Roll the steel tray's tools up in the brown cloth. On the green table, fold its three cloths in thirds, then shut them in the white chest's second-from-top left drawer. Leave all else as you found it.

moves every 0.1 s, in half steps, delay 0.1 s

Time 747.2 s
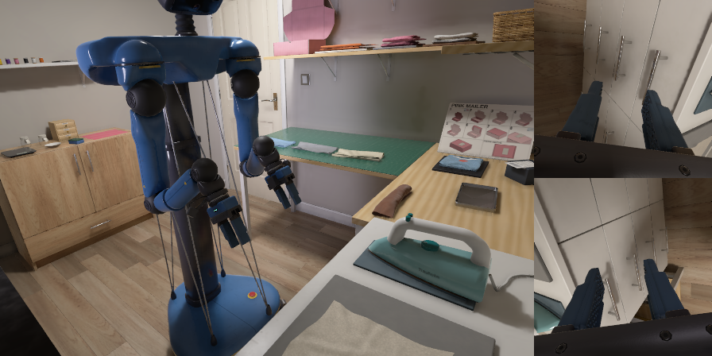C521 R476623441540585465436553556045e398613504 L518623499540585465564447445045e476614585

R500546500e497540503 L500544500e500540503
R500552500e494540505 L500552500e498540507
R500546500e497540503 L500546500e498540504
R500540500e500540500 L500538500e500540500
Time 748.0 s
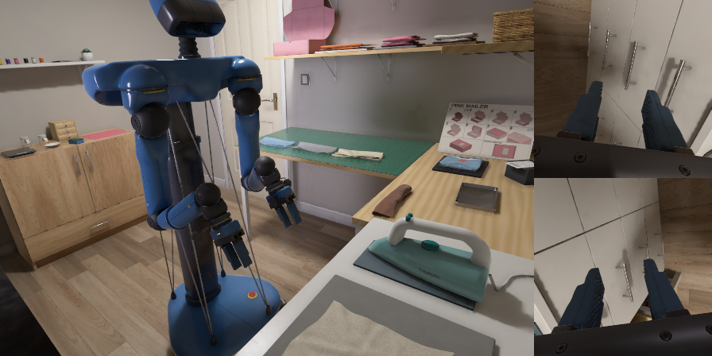C521 R476642441540585465436553556045e397630505 L518642499540585465564447445045e476631586

R500538500e502540499 L500538500e500540500
R500538500e502540499 L500538500e500540500
R500536500e502540499 L500536500e502540499
R500530500e505542496 L498528501e502540493
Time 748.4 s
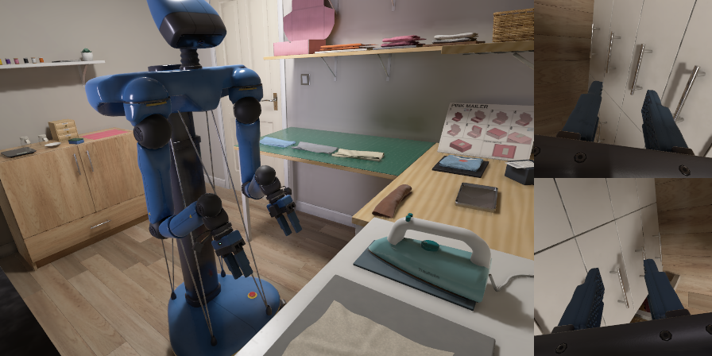C521 R476652441540585465436553556045e398641505 L518652499540585465564447445045e476642586

R500514500e506528495 L500514500e502528493
L500504500
hold
hold
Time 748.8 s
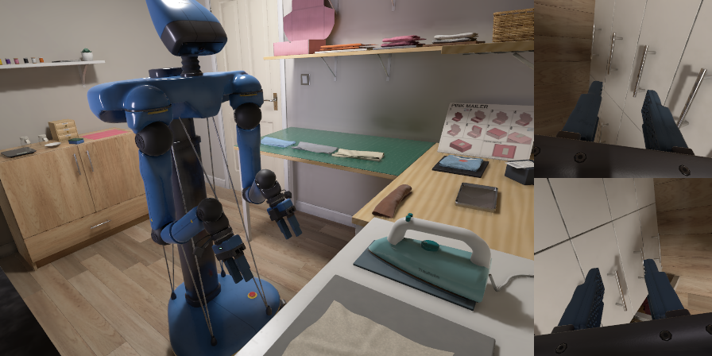C521 R476654441540585465436553556045e398645504 L518654499540585465564447445045e476646585

R500502500
hold
L507516483496500495500
L517542459490500488497
L522556443486500483500
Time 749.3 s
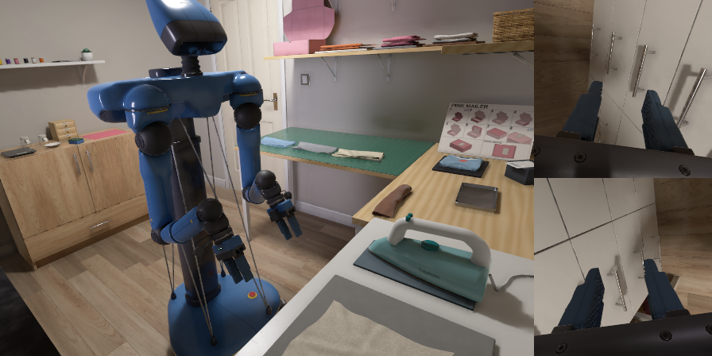C521 R476654441540585465436553556045e398645504 L518655497541584464564445445045e476645585

L523560441484500482500
L523560441483500480500
L524558439483500480500
L524558439484500482500
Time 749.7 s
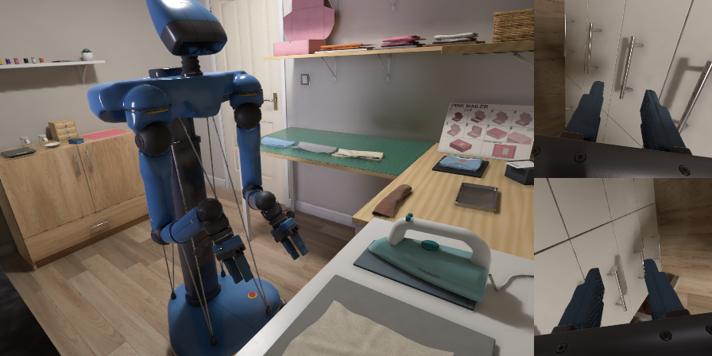C521 R476654441540585465436553556045e398645504 L523668485552573456556432452042e477645586

L523558441483500483500
L523558441481500482500
L524556442483502480497
L528556447488502486500
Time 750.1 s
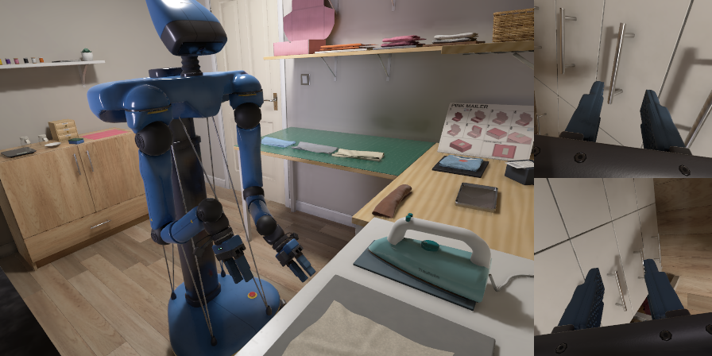C521 R476654441540585465436553556045e398645504 L529681472561560448546420462042e478646581

L532556454
L534556457499500498497
L534554460
L526538472
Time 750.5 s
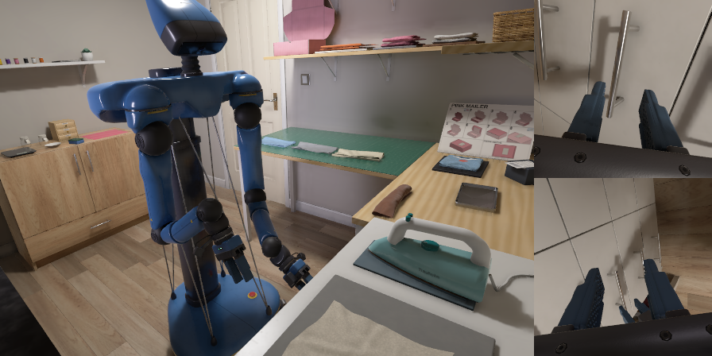C521 R476654441540585465436553556045e398645504 L536695460565553445540415466039e481645566

L511516488
hold
hold
L513510491
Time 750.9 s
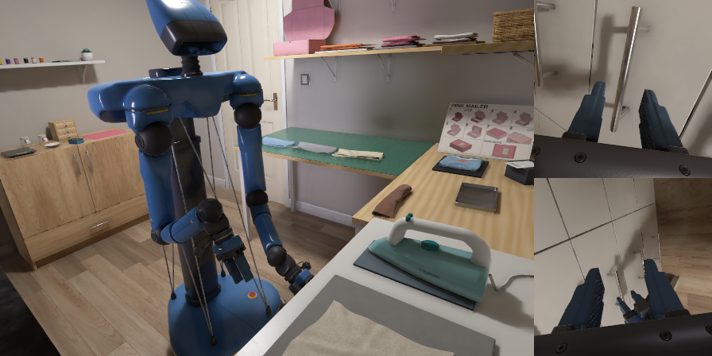C521 R476654441540585465436553556045e398645504 L539699457565553445540415466039e482644564

L525520481500500500496
L529522475
L527522476500500500493
L526522478
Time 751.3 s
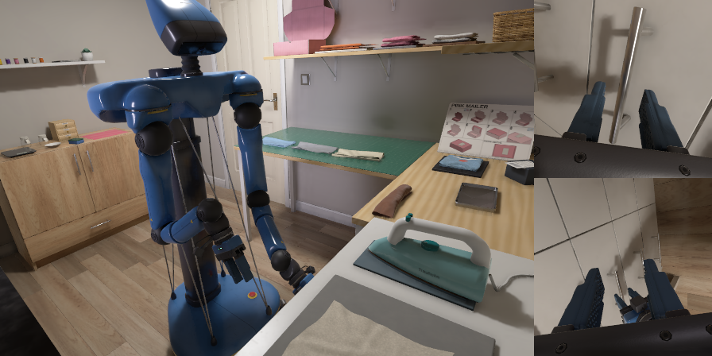C521 R476654441540585465436553556045e398645504 L544703453565553445540415466032e485642556

L524520479
L515512487
hold
hold
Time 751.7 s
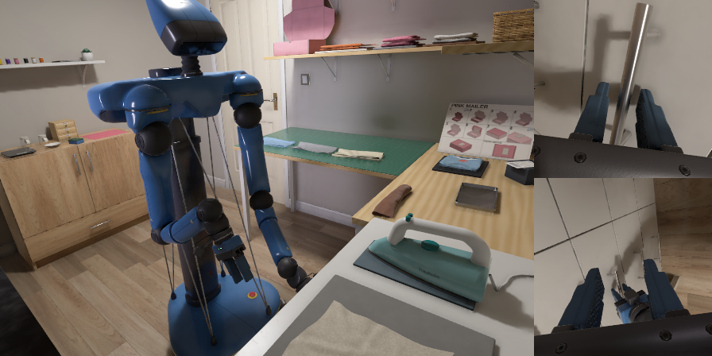C521 R476654441540585465436553556045e398645504 L548707449565553445540415466032e488641550

L500498500500500500468
hold
hold
hold
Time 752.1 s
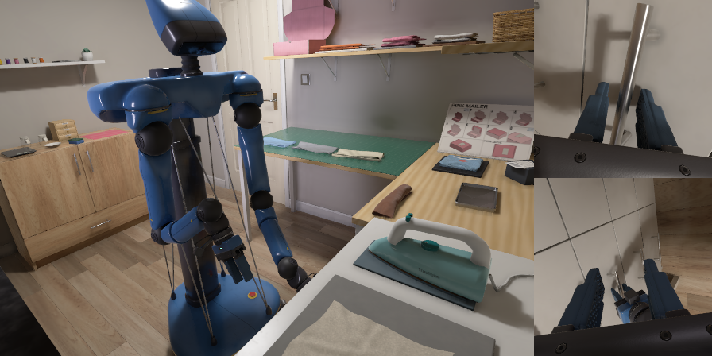C521 R476654441540585465436553556045e398645504 L548706449565553445540415466032e488641550

hold
hold
hold
hold
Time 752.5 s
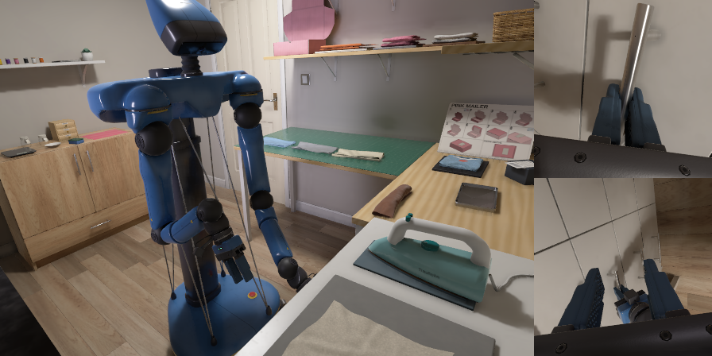C521 R476654441540585465436553556045e398645504 L548706449565553445540415466012e488641550

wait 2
L495500504
L491500508
L486500512
L483500514
L476500521
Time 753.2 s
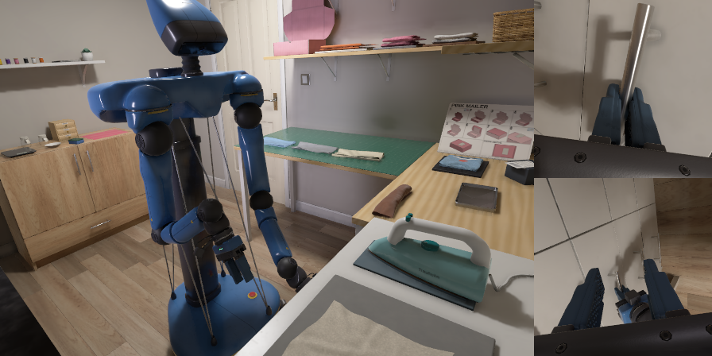C521 R476654441540585465436553556045e398645504 L547706450565553445540415466012e487641551

L470500526
L468500528
L473500524
L485500513
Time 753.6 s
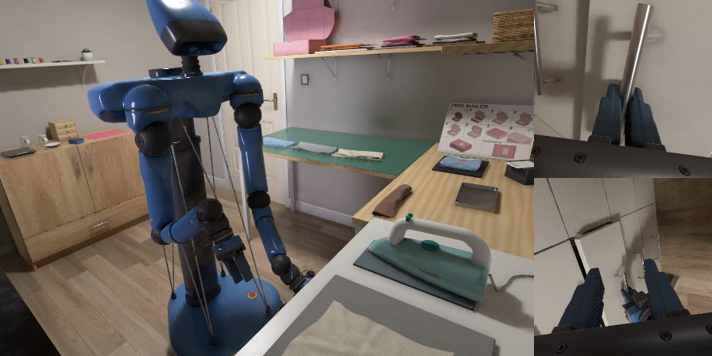C521 R476654441540585465436553556045e398645504 L542706455565553445540415466012e484643557

hold
hold
L482500516
L465500530
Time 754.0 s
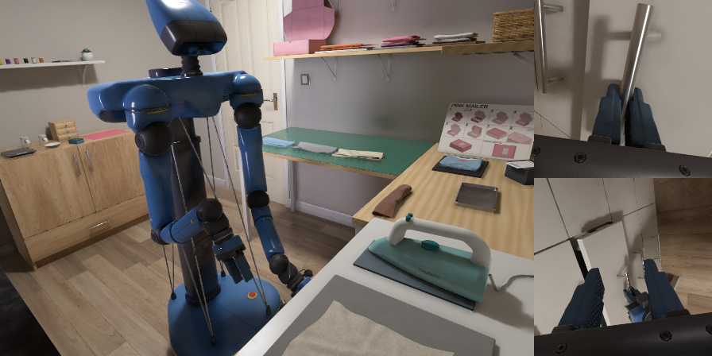C521 R476654441540585465436553556045e398645504 L540706456565553445540415466012e483643559

L458500537
L459500535
L461500534
L461500534
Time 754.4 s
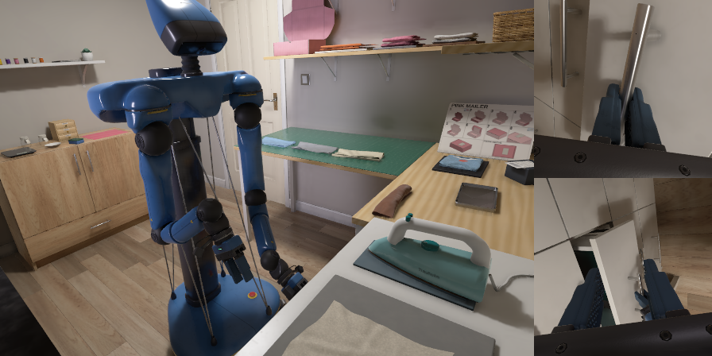C521 R476654441540585465436553556045e398645504 L530706464565553445540415466012e480645570

L461500534
L461500534
L461500534
L461500534
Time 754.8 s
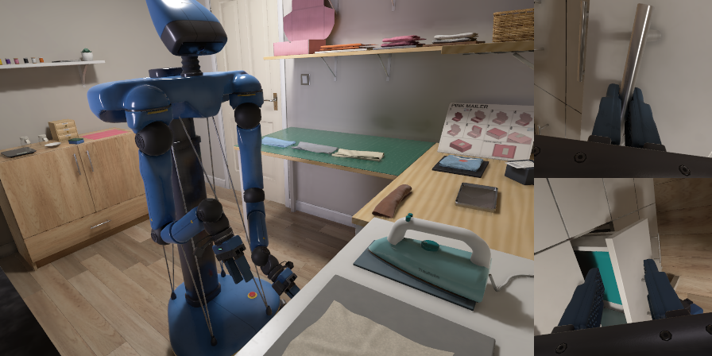C521 R476654441540585465436553556045e398645504 L523706471565553445540415466012e478646576

L462500536
L462500536
L461500537
L464500534
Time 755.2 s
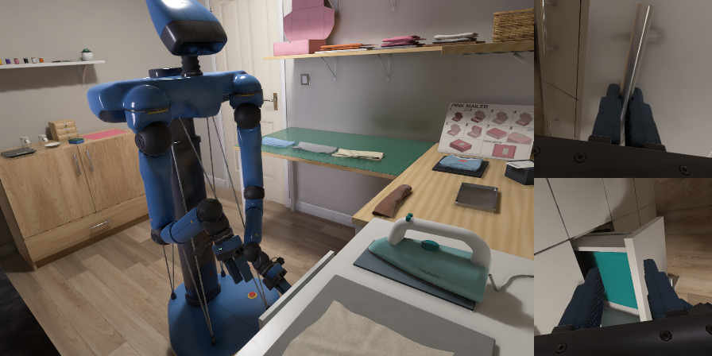C521 R476654441540585465436553556045e398645504 L513706479565553445540415466012e478645585

L479500521
hold
hold
L489500512
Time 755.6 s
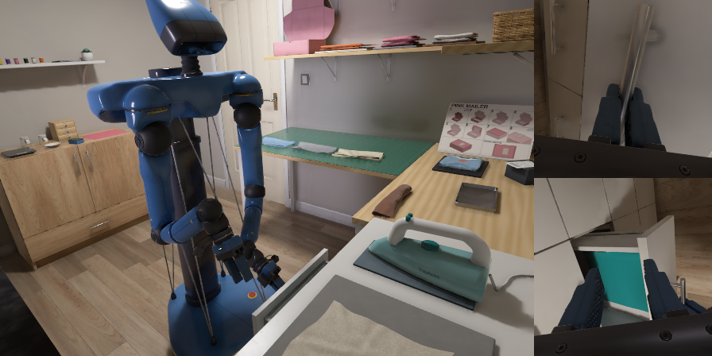C521 R476654441540585465436553556045e398645504 L510706482565553445540415466012e479645587

L477500522
L470500529
L471500528
L477500522
